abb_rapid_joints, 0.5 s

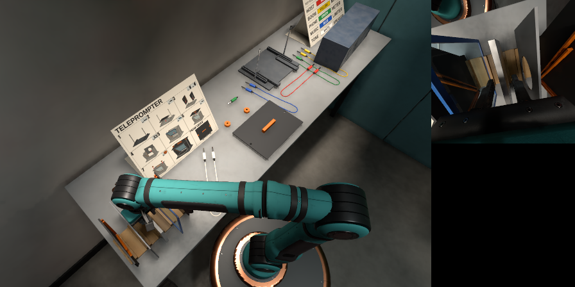R joints -24 -13 114 0 78 36, 482 187 138, 0 0 -100, 20 98 0, 37. Base. Camera 129 304 1058, 29 -46 -84, -85 -53 0
MoveAbsJ [-24.0,-12.8,114.4,-0.1,78.2,35.6], vmax, fine, tool0;
g_MoveTo 37.5;
Set_base [0.0,0.0,0.0];

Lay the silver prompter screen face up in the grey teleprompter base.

MoveAbsJ [-24.1,-12.7,114.7,-0.1,78.0,35.7], vmax, fine, tool0;
g_MoveTo 1.9;
